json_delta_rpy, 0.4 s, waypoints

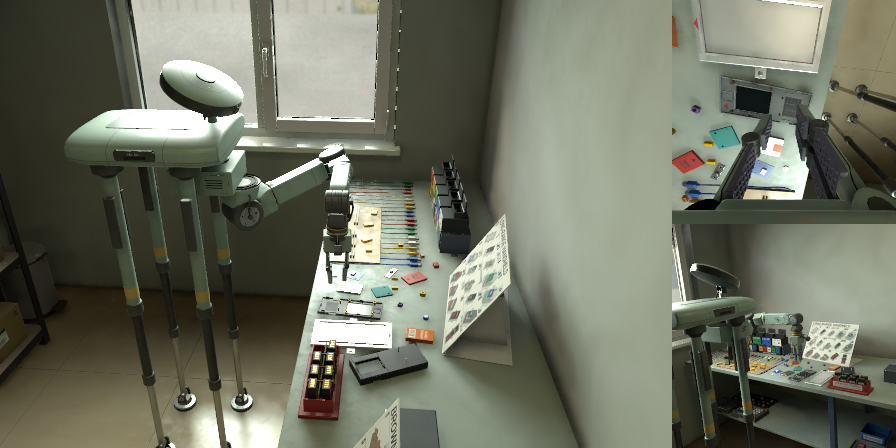R 552 -183 905, 0 -1 -100, -100 -8 0, 31. Base. Camera 639 -1603 1809, -6 89 -46, 100 6 0

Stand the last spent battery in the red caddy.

{"arm": {"position": {"x": -1.2, "y": 155.0, "z": 0.6}, "rotation": {"roll": 0.5, "pitch": 0.5, "yaw": 4.1}}, "base": {"forward": 0.1, "left": -0.1, "turn_left": 0.0}}
